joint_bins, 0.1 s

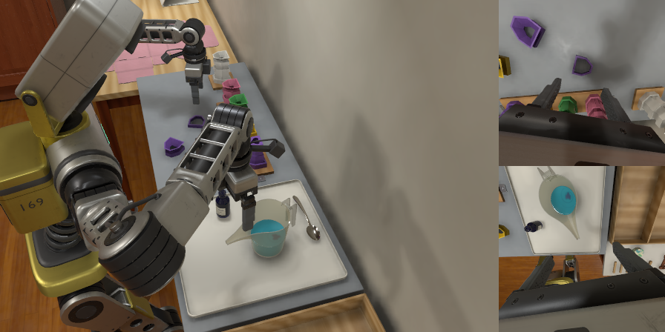R joints -4 123 27 127 -51 86 -135, 294 -275 1122, 0 0 -100, 0 -100 0, 110. L joints 88 61 -83 100 90 -96 10, 447 305 985, 0 1 -100, 50 86 1, 75. Torso joints 417. Base. Camera 45 -815 1806, 33 63 -70, 89 -46 1

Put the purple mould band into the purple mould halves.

128 128 128 128 128 128 128 255 126 130 127 130 126 131 127 174 128 128 128 128
